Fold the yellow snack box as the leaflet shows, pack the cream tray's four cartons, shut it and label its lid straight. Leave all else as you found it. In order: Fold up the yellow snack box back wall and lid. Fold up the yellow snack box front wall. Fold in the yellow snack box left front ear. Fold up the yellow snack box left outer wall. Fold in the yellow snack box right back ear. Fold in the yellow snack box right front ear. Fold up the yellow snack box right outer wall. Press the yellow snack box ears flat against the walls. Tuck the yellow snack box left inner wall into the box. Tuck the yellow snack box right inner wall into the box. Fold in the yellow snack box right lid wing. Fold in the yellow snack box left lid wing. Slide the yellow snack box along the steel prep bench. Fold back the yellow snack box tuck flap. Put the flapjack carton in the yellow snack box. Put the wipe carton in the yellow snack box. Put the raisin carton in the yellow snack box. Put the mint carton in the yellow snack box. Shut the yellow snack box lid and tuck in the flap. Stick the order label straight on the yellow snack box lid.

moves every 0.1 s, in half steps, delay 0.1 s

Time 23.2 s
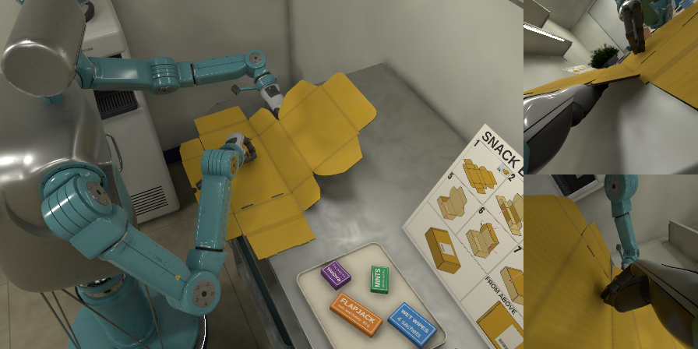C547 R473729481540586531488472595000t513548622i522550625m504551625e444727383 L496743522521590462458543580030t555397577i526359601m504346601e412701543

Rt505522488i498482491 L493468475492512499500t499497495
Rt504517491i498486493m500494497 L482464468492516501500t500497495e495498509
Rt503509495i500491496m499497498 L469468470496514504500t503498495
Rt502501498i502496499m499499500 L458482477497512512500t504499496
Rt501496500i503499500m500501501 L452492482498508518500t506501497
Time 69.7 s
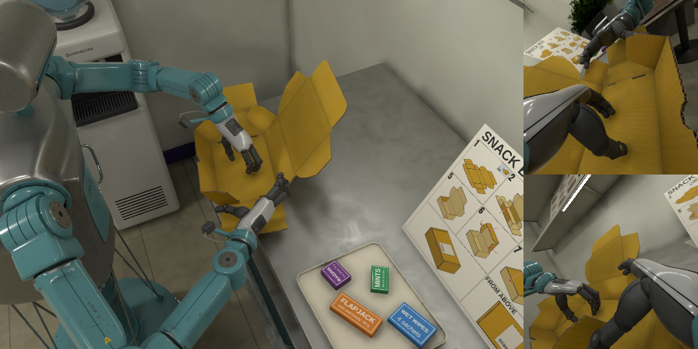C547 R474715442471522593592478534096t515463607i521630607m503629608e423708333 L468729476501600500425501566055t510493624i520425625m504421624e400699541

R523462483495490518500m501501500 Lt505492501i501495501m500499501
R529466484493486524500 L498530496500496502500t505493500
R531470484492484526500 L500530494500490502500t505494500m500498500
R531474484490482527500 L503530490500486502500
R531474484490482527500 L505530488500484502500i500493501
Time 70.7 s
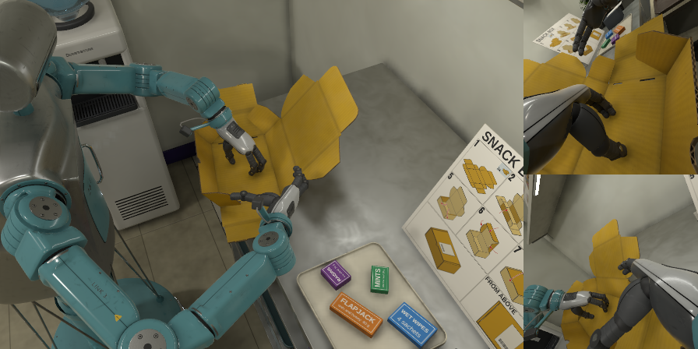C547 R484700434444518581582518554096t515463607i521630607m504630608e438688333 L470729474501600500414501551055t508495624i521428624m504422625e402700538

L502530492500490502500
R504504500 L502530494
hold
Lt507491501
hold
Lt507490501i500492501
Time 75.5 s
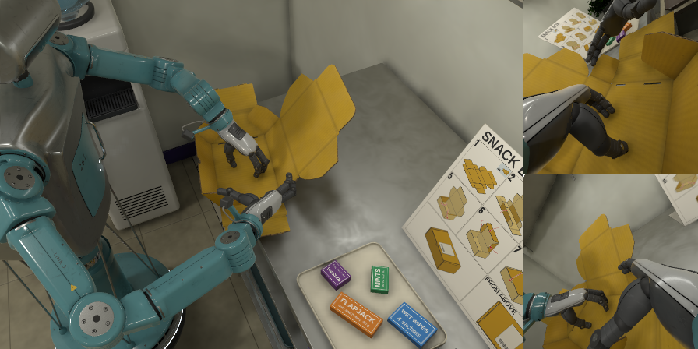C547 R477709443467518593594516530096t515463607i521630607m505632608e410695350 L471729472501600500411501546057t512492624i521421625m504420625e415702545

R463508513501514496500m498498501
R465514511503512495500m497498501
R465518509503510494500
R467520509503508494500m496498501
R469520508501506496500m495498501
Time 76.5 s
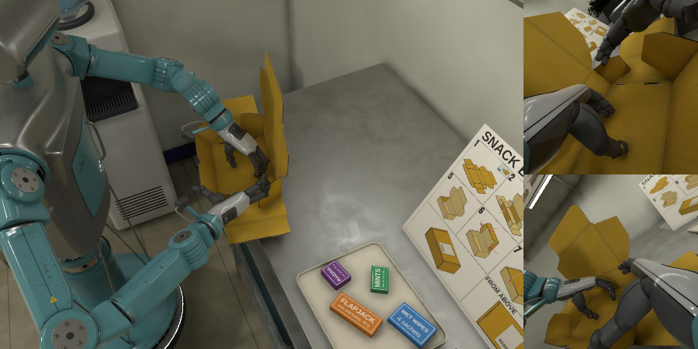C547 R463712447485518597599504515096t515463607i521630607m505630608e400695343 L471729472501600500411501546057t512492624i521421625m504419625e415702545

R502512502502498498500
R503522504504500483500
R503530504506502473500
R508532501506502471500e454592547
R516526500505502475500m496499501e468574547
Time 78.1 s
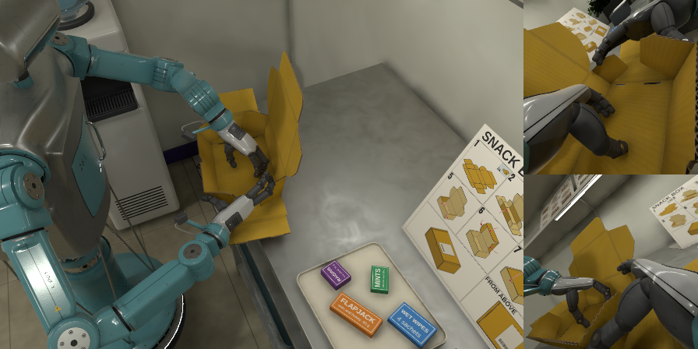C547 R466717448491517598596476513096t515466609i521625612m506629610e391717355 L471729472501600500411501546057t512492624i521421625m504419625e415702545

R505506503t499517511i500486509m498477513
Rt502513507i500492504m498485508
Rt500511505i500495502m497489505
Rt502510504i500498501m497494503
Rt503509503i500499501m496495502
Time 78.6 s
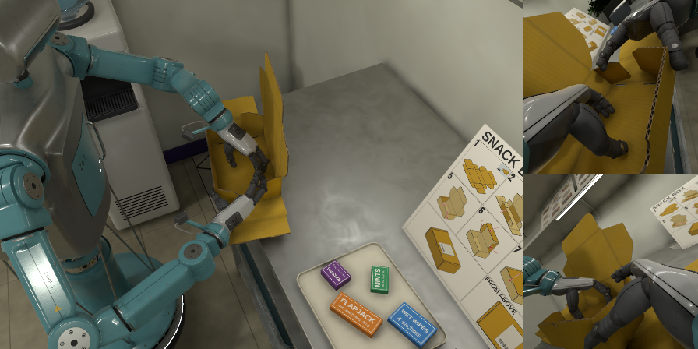C547 R466717448491517598596475513096t513484622i521606624m507608625e391717355 L471729472501600500411501546057t512492624i521421625m504419625e415702545

Rt504508503
Rt503507503m496496501
Rt503506502m495497500
hold
Rm495499500
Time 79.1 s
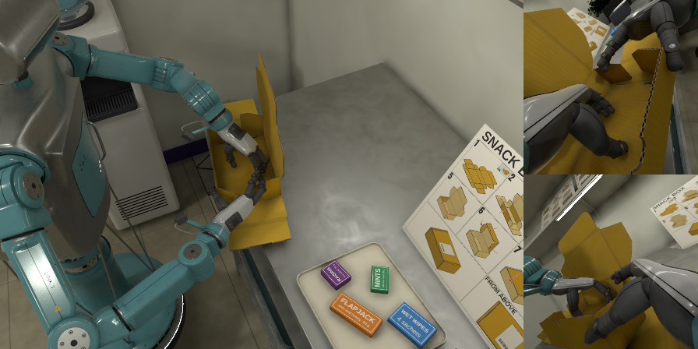C547 R466717448491517598596475513096t515488623i521605625m505604626e391717355 L471729472501600500411501546057t512492624i521421625m504419625e415702545

L498526502
Rm495500500 L499500504t503497501i501497500m500498500
Rm495500500 L497466508498496502500t503499501i501495500m500497500
Rt501504501m495501499 L492436529490488501500t502502500i500496500m500497500
L481422555484480502500i500497500m500497500
Rt499500500 L476428572480474503500
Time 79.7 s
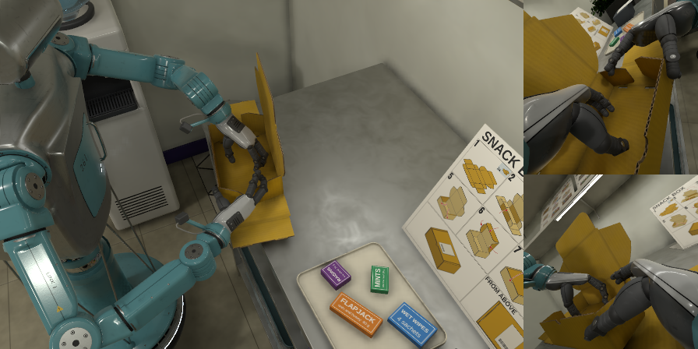C547 R467717448491516598596475513096t517492624i521605625m504606626e391717355 L470723475500600497410501543059t515490624i521417625m504416625e416700547

Rt499499500 L474436576478472505500i500499500
Rt499499500 L477448578478472505500e465492566
Rt499499500m497498501 L481462579477470505500
Rm498498501 L489478578477470505500
Rt499499500 L494494576477470505500
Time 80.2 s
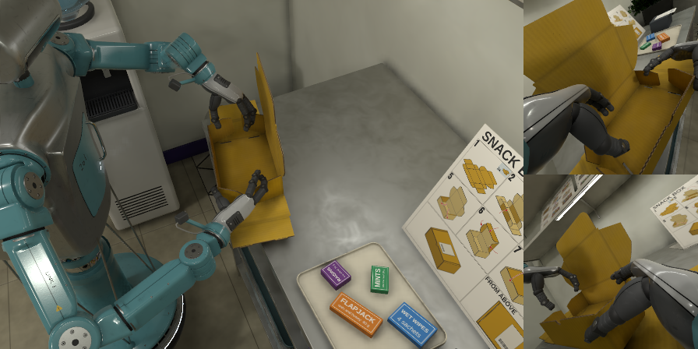C547 R467716448491516598596475513096t516489624i521605625m503607625e391717355 L463707494501597478402505518062t515492624i521415625m504415625e407699563

L498504573478470505500
L500510573478472505500
Rm498498500 L502520570478472505500
R502508500500500502500 L501534564480474505500
Rt499501500 L500550540488484502500
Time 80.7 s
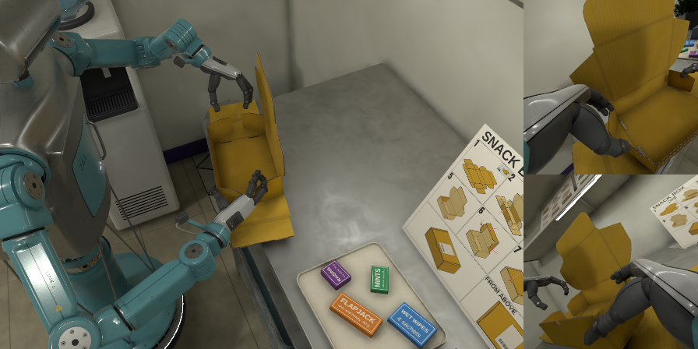C547 R467717448491516598596476513096t516487623i521605625m504607625e391717355 L463707512505591458400502491062t515492624i521415625m504415625e392702576

L500560514496492501500
L504550487
Rm498498501 L508528469500500500500
L508512458
L508506454
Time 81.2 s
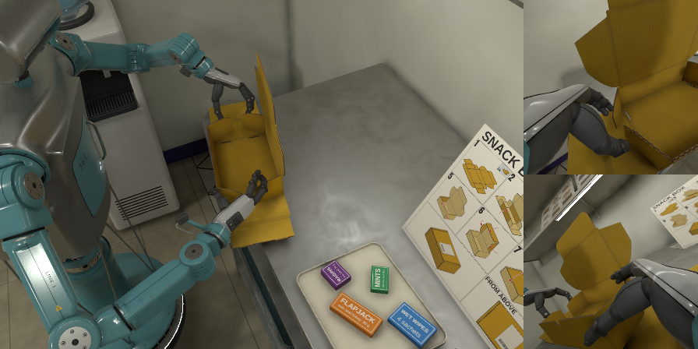C547 R467717448491516598596475513096t515487622i521605625m504607625e391717355 L463719514508588454401500483062t515492624i521415625m504415625e385708576

L508502454
Rm498497500 L508502456
Rt499502500 L508502456
L508502456t500500501
L506502469t501500501i501500500
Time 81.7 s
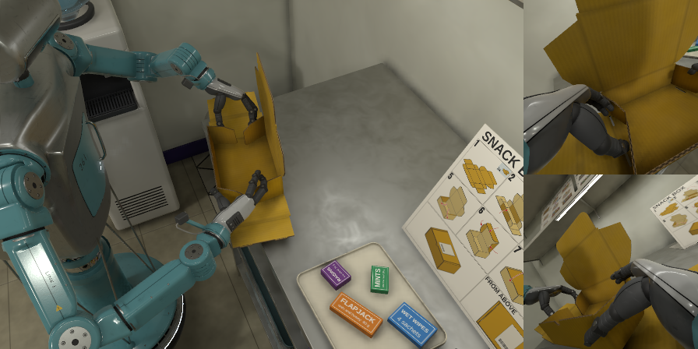C547 R467717448491516598596475513096t515487622i521605625m504606625e391717355 L465719503508588454401500483062t514492624i521415625m504415625e392711569

Rt499499500
Rt498498499
Rt498496498
Rt498496498
Lt501501500
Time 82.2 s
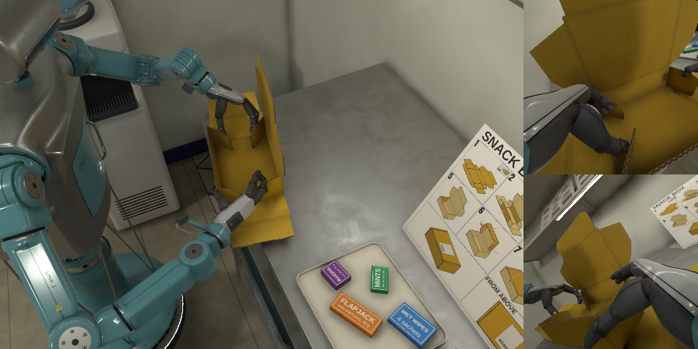C547 R467717448491516598596475513096t514484621i521605625m504606625e391717355 L466720499508588454401500483061t515491625i521415625m504415625e394712566

Rm497498501
hold
Rt501500500 Li500499500
L500500502t501500499i500502500m500502500
L499498522498500500500t500494499i500508500m500508500
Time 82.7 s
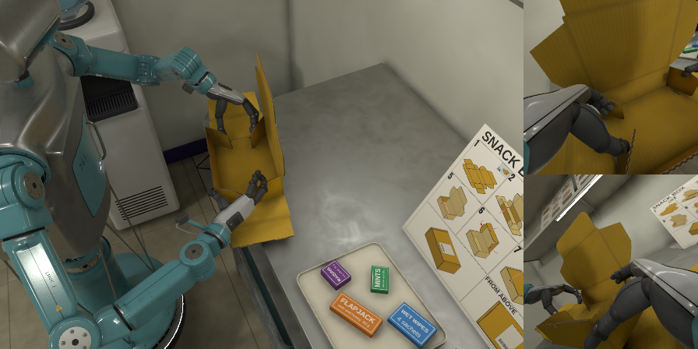C547 R467717448491516598596475513096t513480619i521605625m504607626e391718355 L466720499508588454401500483062t515492625i521415625m504415625e394712566

R504506499 L498498545496500501500t500489500i500505500m500511500
R504508499 L496496561496500499500t500495500i500505500m500505500
R504508499 L497496565494500499500t500496500i500505500m500504500
R504508499 L494494572485500496500t500501500i500501500m500500501e443482554
Rm496498500 L491494580479500493500t501491499i500506499m500504499
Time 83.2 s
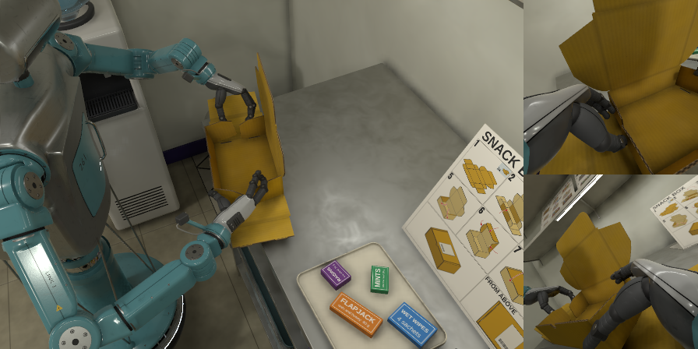C547 R467717448491516598596475513096t515480619i521605625m505606626e390718356 L465719511508587451401500483046t515484624i521423625m504423625e387710574

L486492585473500492500t500499500i500501500m500502500
L485492583468502490500t500496500i500503500m500502500
L485492583468502488500t499501501i500499501m500500501
Rm495499500 L485492583468502488500
L485492581468502488500t500501500
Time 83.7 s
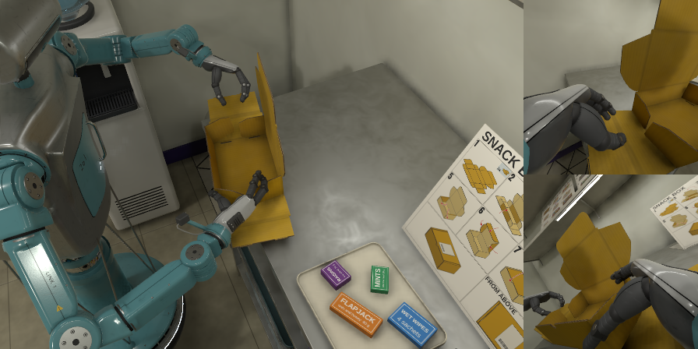C547 R467717448491516598596475513096t515480619i521605625m505606625e391718356 L462716531514571431401504484039t515480624i521426625m504426625e366704587

L488494576468500490500
L493496551479500493500
hold
Rt499502501 L500500500
Rt499501501
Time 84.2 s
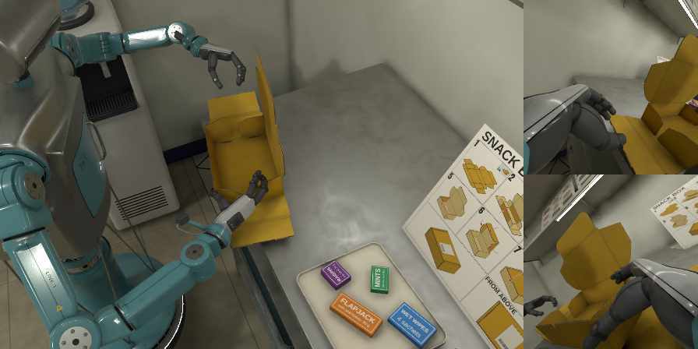C547 R467717448491516598596475513096t515480619i521605625m504606625e391718356 L459713546519554418402509483040t515481624i521425626m504426626e355703589

Rt499501501
Rt499501500 L500516502500498500500
R502508502501504504500m495499500 L499548508500494498500
R503508504501506504500t500502500 L497570508500490498500
R503508504499506504500t500502501 L500568500502490498500
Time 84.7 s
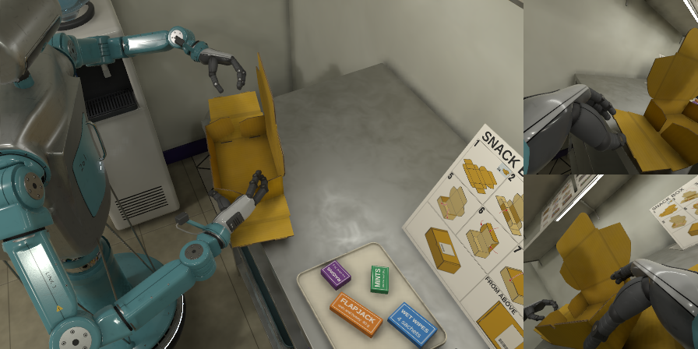C547 R467717448492516598596474512096t514480619i521605625m504606625e390718356 L459720547522554419402509480040t515481624i521425626m504426626e354705588

R502508502499506504500t500501501 L503548490
R502508502501506504500m495499500 L505526477500498500500
R502508502 L506508471
L508498469500500502500
R502508500499502506500t501502500 L508488469499504508500
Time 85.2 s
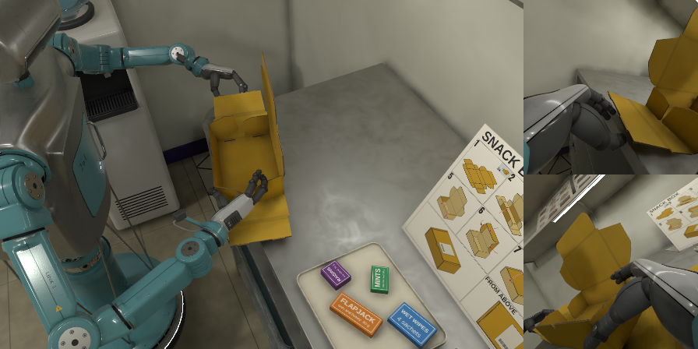C547 R467717449496516599596474508096t514480619i521605625m504606625e390718355 L459728542525554420403510477040t515481624i521425626m504426626e352710584

Rm496499500 L508474473495508521500
L509462479495510525500
R502508500501500504500t501501501 L506462483500514514500
Rt501500501 L502468488506518497500
Rt501501501 L499472492509520481500
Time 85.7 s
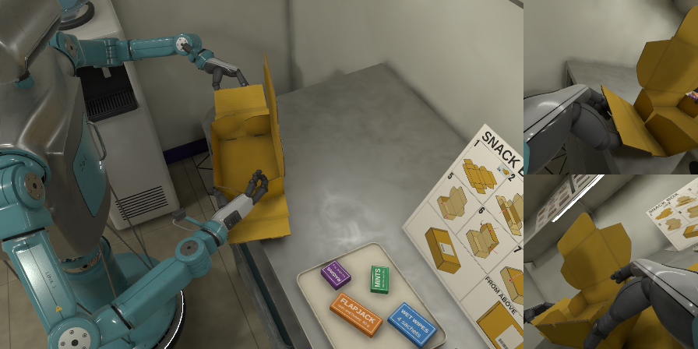C547 R467717449497516599596475507096t514480619i521605625m504607625e390717355 L460721536510556417401497486040t515481624i521425626m504426626e361706587

L497474494510522472500
Rt501502501m496497501 L497478492512524472500
L499480492513526474500
L501482490513528474500
L503484490513528476500
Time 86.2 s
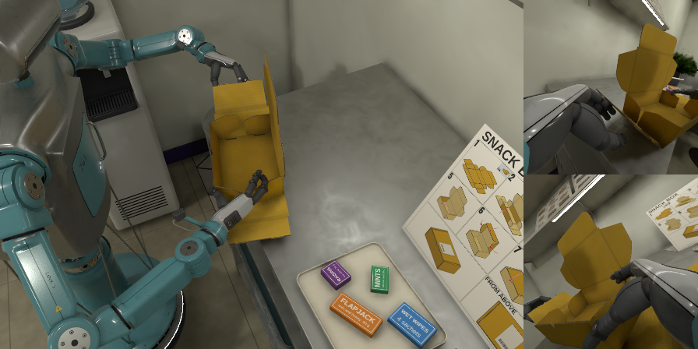C547 R467717449497516599596475507096t515480619i521605625m504608625e390718355 L460714534507562422402520508040t515481624i521425626m504426626e364707585

R502508500m497496501 L502486488513528478500
Rt500502501 L502486488513528478500i500500499
Rt500503501 L502484488513528476500
L501486492511522480500
Rt500503501
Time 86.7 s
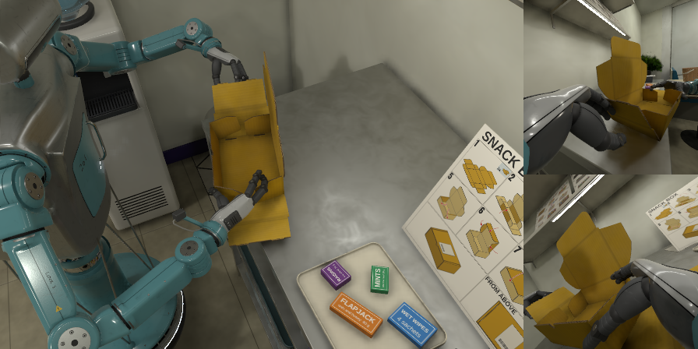C547 R467717449497516599596475507096t515480619i521605625m504607625e390718355 L460711531502570429414538535040t515481624i521426625m504426626e371709582

Rt501502501 L502500500502504498500
Rt500503501 L502502500
hold
R502508500 Li500500501
L504498497503508494500
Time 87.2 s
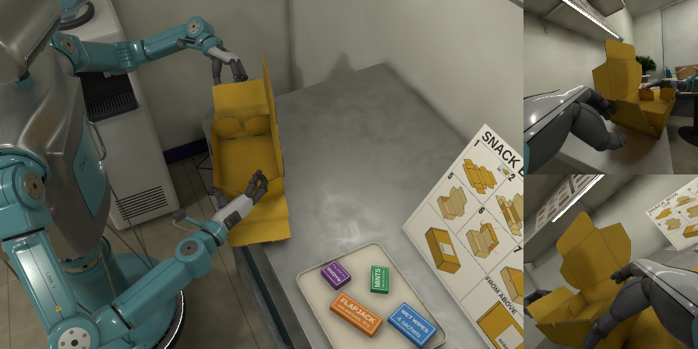C547 R467717449497516599596475507096t515481619i521605625m504606625e390718355 L460710531501572430416539539040t515481624i521426625m504426626e373709582

L508494497508518485500
L513490494511526480500
L513490494511528478500
L513490494511528478500
Rm496497500 L511490494511528478500
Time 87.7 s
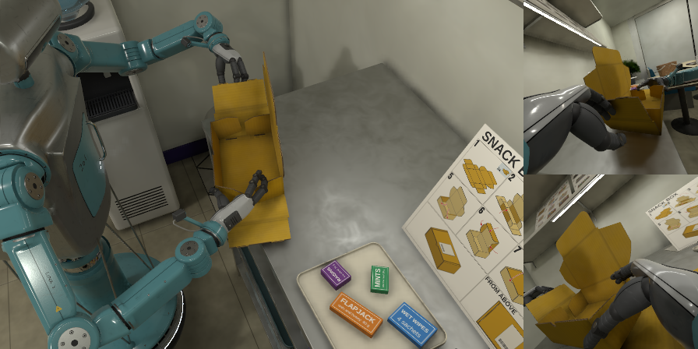C547 R467717449497516599596475507096t515482619i521605625m504606625e390718355 L462708530500577436432547556040t515481624i521426626m504426626e380708579

L512490496513528478500
L511492494513528478500
L513490494511528478500
L513490494511528478500
L511490494511528478500m500499499
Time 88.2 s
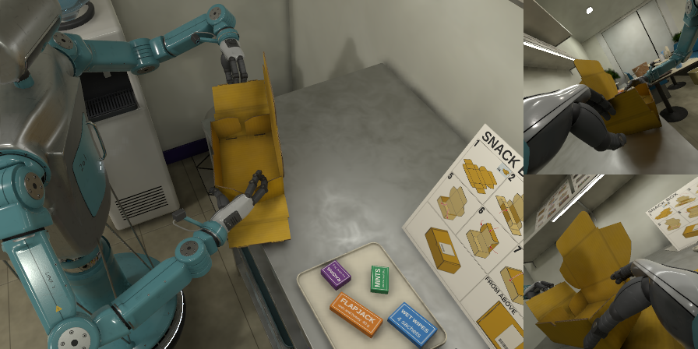C547 R467717449497516599596475507096t515482619i521605625m504606625e390718355 L465706529500583444459551576040t515481624i521426626m504426626e391705575

Rt499502501 L511490494513528478500
L511492494513528480500
L511492490511526480500
L509492477508518487500
L508490458507508495500
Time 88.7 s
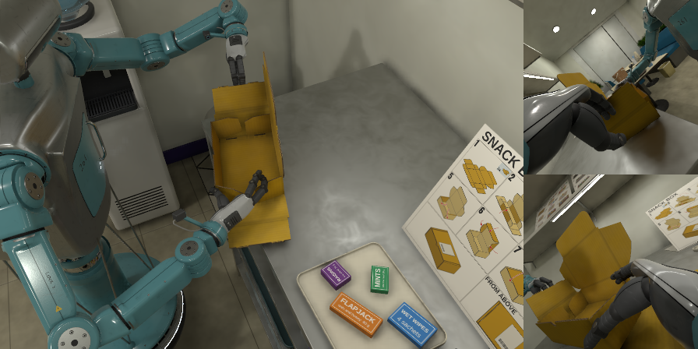C547 R467717449497516599597475507096t514482620i521605625m504606625e390718355 L468704527504588453489547587040t515481624i521426626m504426625e401699571

L506492445506502499500
Rt500501500m496498500 L506492441504500499500m500499501
Rm496498501 L506496441508500501500
Rm496499501 L508502440516500502500
L506508443525500503500
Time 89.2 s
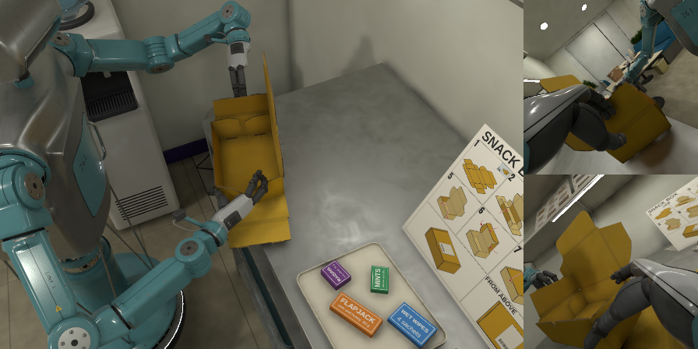C547 R467717449497516599597475507096t514482619i521605625m504606625e390718355 L469702513504591459491541591040t515481624i521426626m504426625e406699566

L506514445531500502500
Rt500501501 L505522449535500503500
L506528457537500505500m500498500
Rm496497500 L504522471527500502500i500497500
Rt499500500 Li500496500
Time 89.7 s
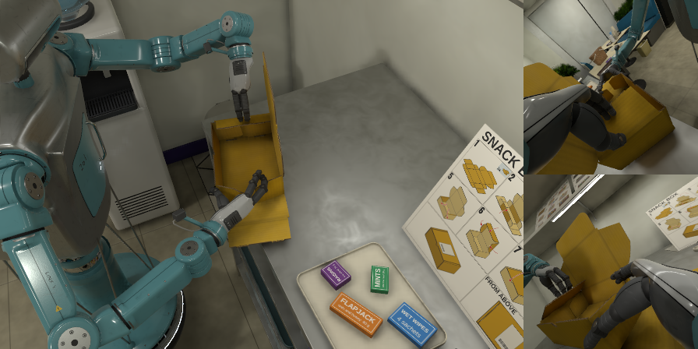C547 R467717449497516599596475507096t514482620i521605625m504607626e390718355 L470707502501599487490513599039t515481624i521428625m504426625e413694559

hold
Rt500501500 Li500496500
Rt500501500
L502504498506500501500
Rt500500501 L503512495521498503500i500497500
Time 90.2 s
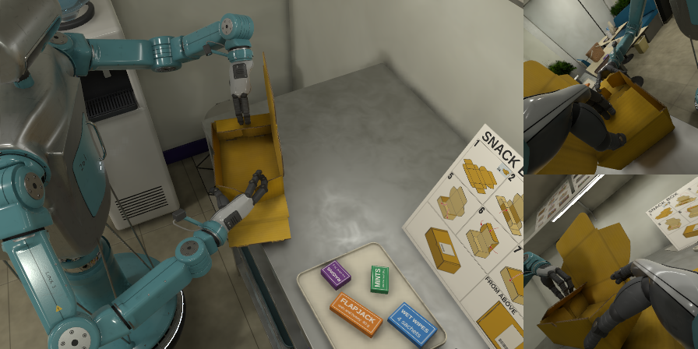C547 R467717449497516599596475507096t514482619i521605625m504606625e390718355 L470708501501599490490510599040t515481624i521426625m504425625e414693558

L505518493533498504500
Rt500501500 L503520494537500503500
Rt501503502 L503518495539500503500i500499501
Rt501505503 L502520498539500505500i500500501m500501500
L502524502537500503500i500501501e517474477
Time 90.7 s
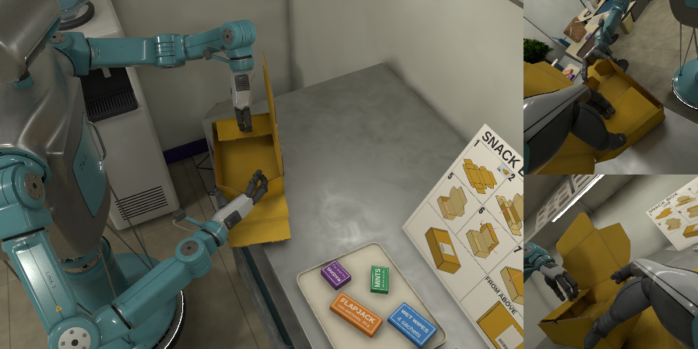C547 R467717449497516599596475507096t514484621i521605625m504606625e390718355 L471711501498598519490481598042t515481624i521423625m504424625e419688552

L501532506523500503500i500502500
Rt500501500m496499500 L500534512506500499500i500502500
Rt500501500 L499538518484500498500i500503499
L499542520467500498500
L499536520461500497500i500501500m500500501
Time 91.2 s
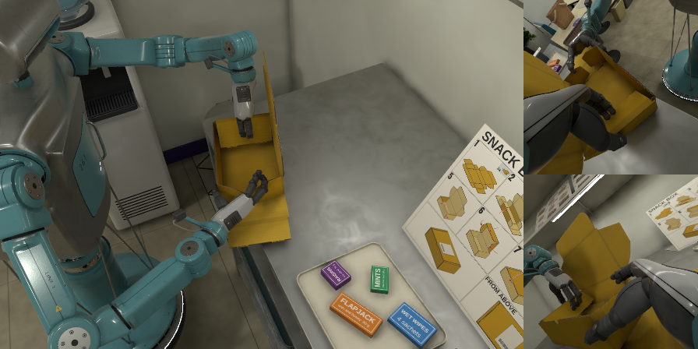C547 R467717449497516599596475507096t515488623i521605625m504607625e390718355 L471719503497597525490475596041t515482624i521426625m504426625e419688552

L500530516465500497500
L501518510479500497500
Rm497498501
hold
hold
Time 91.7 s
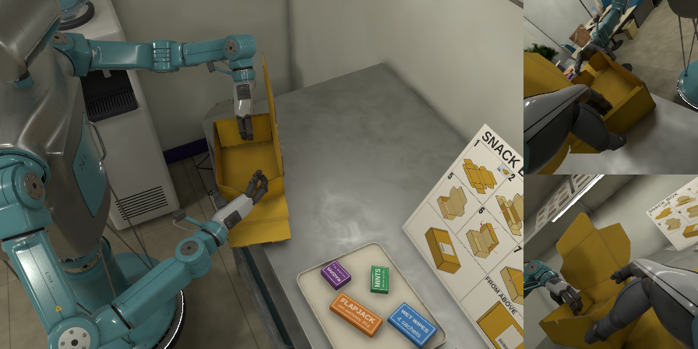C547 R467717449497516599596475507096t515488623i521605625m504607625e390718355 L470724505499600506490494599041t515481624i521425626m504425626e412696558

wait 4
Li500501499
Rm496498500 Lm500501499
hold
hold
Li500502500
hold
hold
hold
Lm500502500
hold
L500502502498500500500t500496500i500499500m500500501
L501506506492500499500t500495500m500499500
Rm496498500 L501508510490500499500
Lt500496500
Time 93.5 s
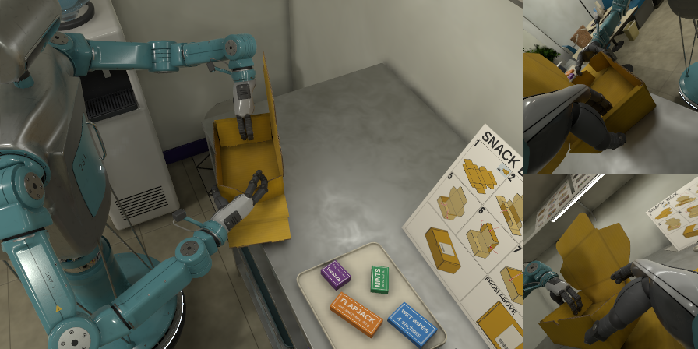C547 R467717449497516599596475507096t515488623i521605625m504606625e390718355 L471724505500600503490497599039t515478624i521424625m504425626e412696559

L500504502498500500500t500496500i500499500
hold
Lt500497500
Lt500497500
Lt500497500
Lt499497500
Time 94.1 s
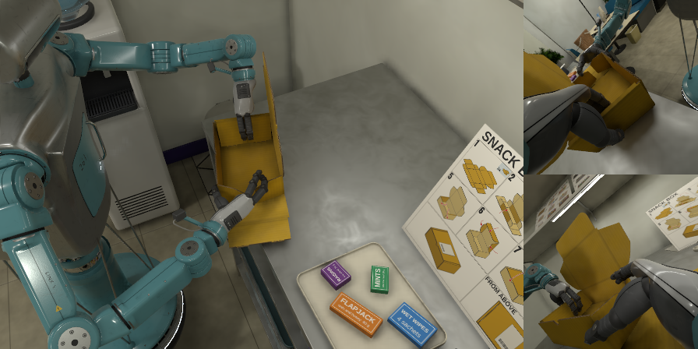C547 R467717449497516599596475507096t515488623i521605625m504606625e390718355 L470725506500600500490500600033t516472624i521423625m504424625e411697559

Lt499497500
Rm496499500 Lt500497500
Lt500497500
hold
Lt500497500
Lt500497500
Lt500500499
Rm496498501 Lt501490496i499508499m500504499
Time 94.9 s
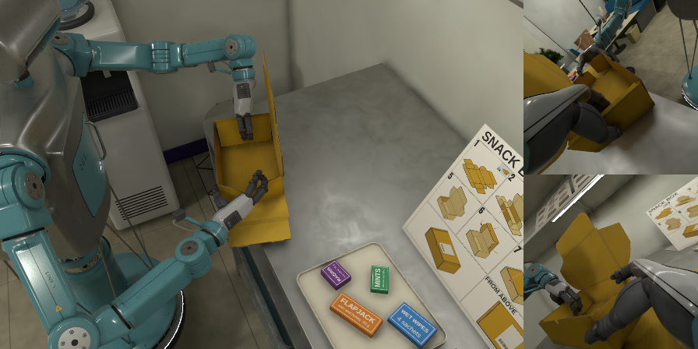C547 R467717449497516599597475507096t515488623i521605625m504606625e390718355 L470725506500600500490500600028t515467625i521423625m504424625e411697559

Lt502479491i499515497m500508498
Lt503473488i499519496m500510497
Lt503476490i500514497m500508498
Li500514497
Li500514497
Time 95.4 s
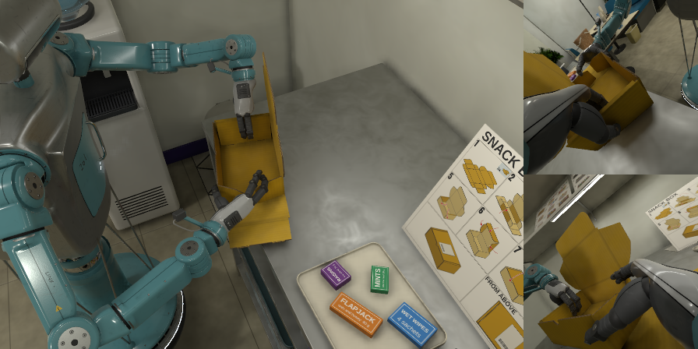C547 R467717449497516599597475507096t515488623i521605625m504607625e390718355 L470725507500600500490500599018t516462622i521429624m504429624e411697560

Lm500506499
Lt502478490
hold
hold
hold
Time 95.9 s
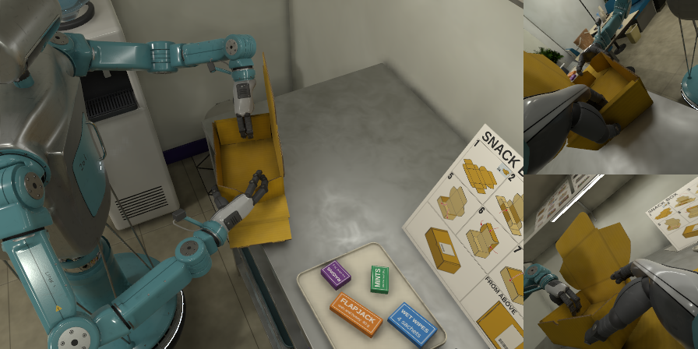C547 R467717449497516599597475507096t515488623i521605625m504607625e390718355 L470725507500600500490500599016t516461622i521431624m504430624e411697560

Lt502477490i499514496m500507498
Rm496497500
hold
hold
Rm496497501
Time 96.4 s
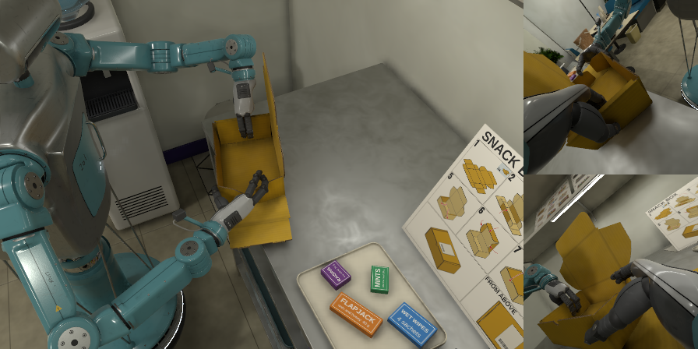C547 R467717449497516599597475507096t515488623i521605625m504607625e390718355 L470725507500600500490500599013t515459622i520432624m504431624e411697560

hold
hold
Rm497496501 Li500513496m501506498
hold
hold
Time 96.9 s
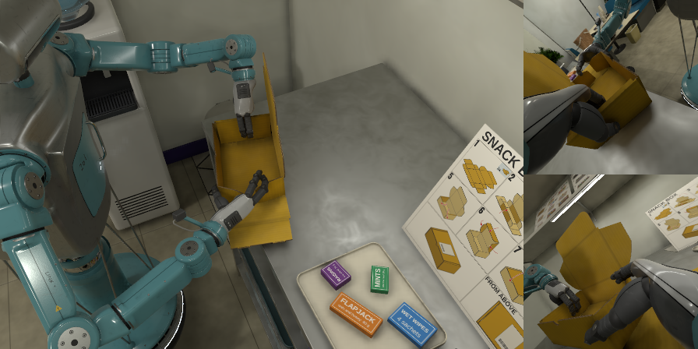C547 R467717449497516599597475507096t515488623i521605625m504607625e390718355 L470725507500600500490499599010t515458622i521433624m504433624e411697560

Rm497496501
hold
Lt501480492
Lt501482492i500511497m500504499
Lm500505499
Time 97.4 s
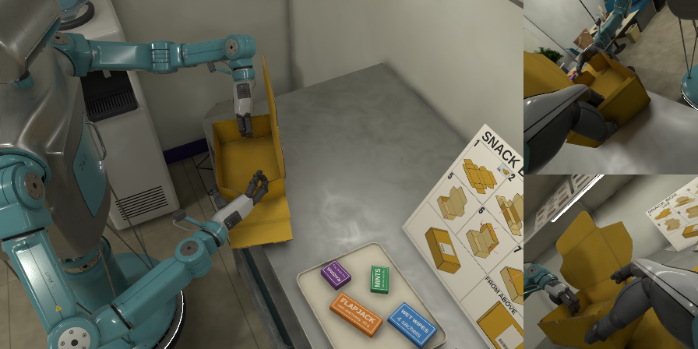C547 R467717449497516599597475507096t515488623i521605625m504607625e390718355 L470725507500600501490499599004t516455621i521436623m505435623e411697560

Rm497496500 Lt501482492i500512497
Lm500506498
Lt501481492
Rm497496501 Lt502480491i499513496m500506498
hold
hold
Rm497497501
hold
hold
hold
hold
hold
hold
hold
Lm500507497
hold
hold
hold
hold
hold
hold
hold
hold
hold
hold
hold
hold
hold
hold
Lt501481491i500514495
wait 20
Lt502482492m500508497
hold
hold
Rm496496501
hold
hold
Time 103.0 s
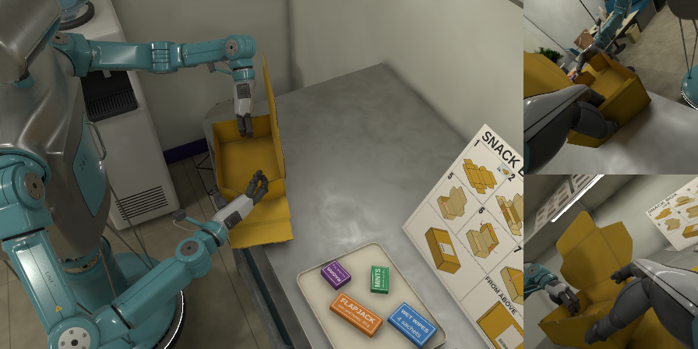C547 R467717449497516599597475507096t515488623i521605625m504606625e390718355 L470725506500600500490500599004t516456623i522437624m505437624e411697560

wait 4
Lt500490496i499507498m500503498
Lt500499500i500501500m500501500
Lt500501500i500499500m500499500
Lt500501500i500498500m500498500
Lt500501500i500498500m500497500
Rm497497501 Lt500502499i500497500m500497500
Lt500515500i500491501m500491501
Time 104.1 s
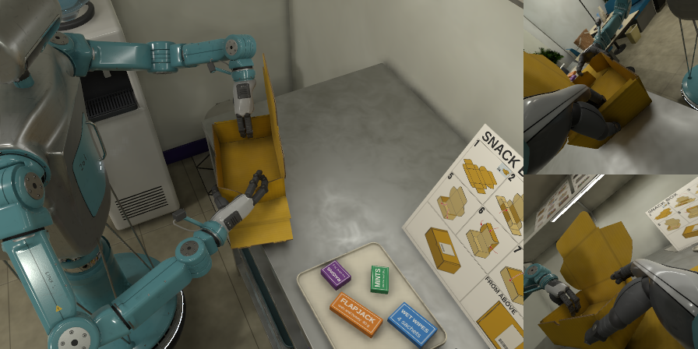C547 R467717449497516599596475507096t515488623i521605625m504606625e390718355 L470725506500600500490500600010t516459624i522434624m505434624e411697559

Lt500525500i500488501m500488501
Lt500520501m500491501
Lt499511501i499496500m500497501
Lt499502501i499501500m500502501
Li499503500
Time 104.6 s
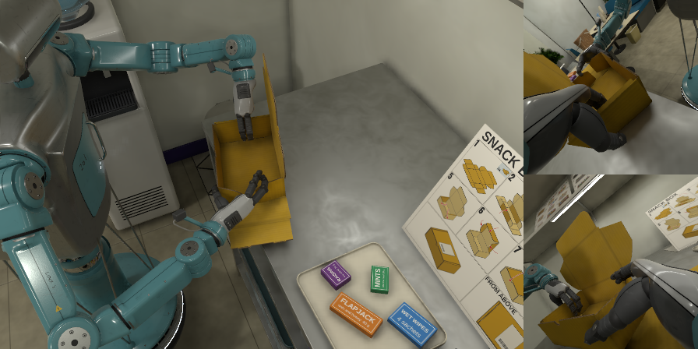C547 R467717449497516599597475507096t515488623i521605625m504607626e390718355 L470725506500600500490500600043t515481624i521423625m505423625e411697559

Lt500499500
Rm497496500
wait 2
L502472498
L501442496500498500500
Rm496497501 L501426494
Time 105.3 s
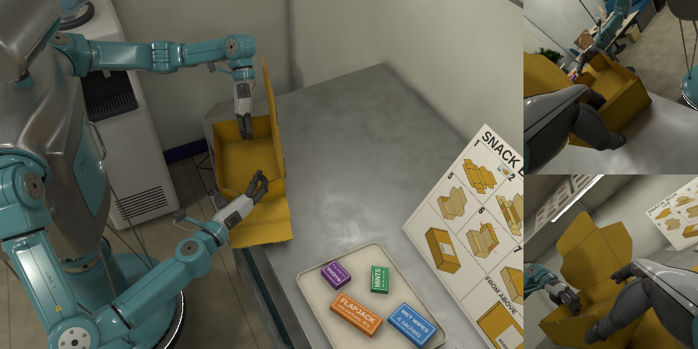C547 R467717449497516599597475507096t515488623i521605625m504606625e390718355 L471723506500600500490500599040t515480625i521426625m505425626e411697559

L499432496
L498448512
L496468529500498500500
L498492531
L499512520
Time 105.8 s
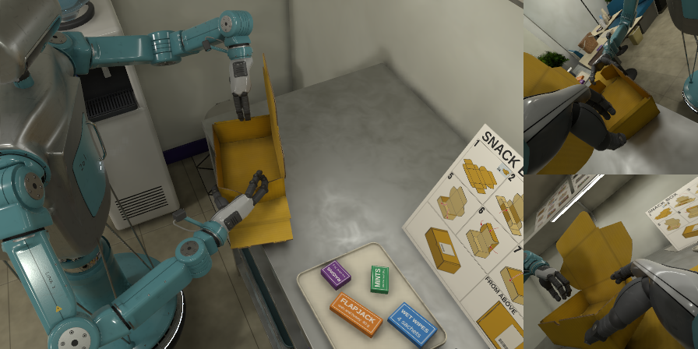C547 R467717449497516599597475507096t515488623i521605625m504606625e390718355 L470708508500600500489500599040t515480625i521426625m505425626e414690561

L499516508
hold
hold
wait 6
L502508502
L501516504
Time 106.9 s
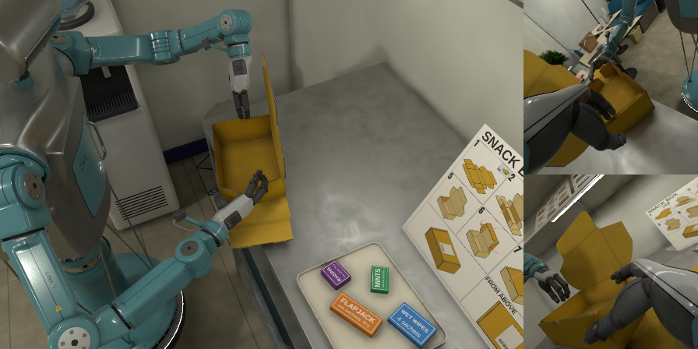C547 R467717449497516599597475507096t515488623i521605625m504606625e390718355 L470710511500600500488500599040t515480625i521426625m505425626e412691562

L501520504
L500520502
L500526502
L500532502m499498501
L501538504
